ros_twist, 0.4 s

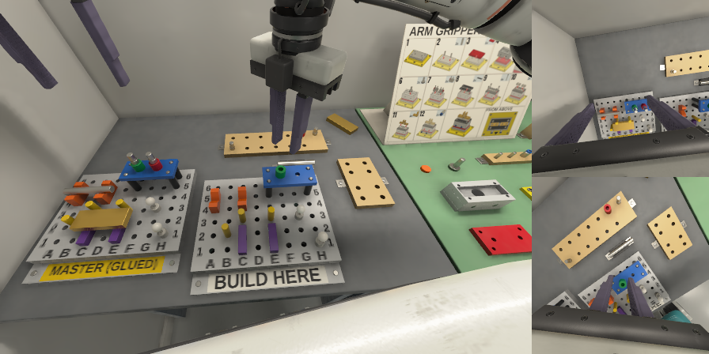R 426 -117 998, 0 0 -100, -79 -61 0, 33. L 570 233 1088, 0 0 -100, -14 -99 0, 121. Base. Head -12 51. Camera 144 -16 1254, 61 -13 -78, -21 -98 0

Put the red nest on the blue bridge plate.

right_twist: {linear: {x: 0.193, y: -0.124, z: -0.041}, angular: {x: 0.00, y: 0.00, z: 0.00}}
right_gripper: {position: 0.033}
left_twist: {linear: {x: 0.000, y: 0.000, z: 0.000}, angular: {x: 0.00, y: 0.00, z: 0.00}}
left_gripper: {position: 0.121}
cmd_vel: {linear: {x: 0.000, y: 0.000}, angular: {z: 0.000}}
head: {pan: 0.00, tilt: 0.00}
